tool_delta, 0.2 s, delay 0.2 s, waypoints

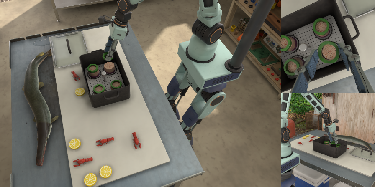R -153 800 845, -38 92 -8, -19 1 98, 51. Base. Camera 957, 1 81 59, 100 -1 0

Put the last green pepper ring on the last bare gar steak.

R483502541500499500499 B500500500
